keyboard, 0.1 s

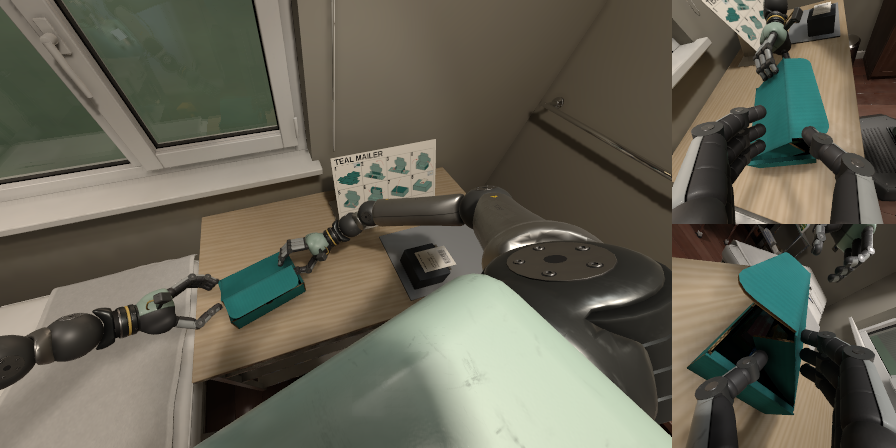R -149 661 353, -84 36 -40, -50 -80 34, 36, tips 0 -28 145, 23 26 146, 0 26 146, -23 26 147. L -311 581 221, 65 56 52, 41 32 -85, 41, tips 0 30 145, 23 -29 147, 0 -29 147, -23 -29 146. Base. Head -30 52. Camera 779, 0 79 61, 100 0 0

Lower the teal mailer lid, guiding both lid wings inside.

R> x1 L> d19 f1 w10 k2 q1 l1 x1
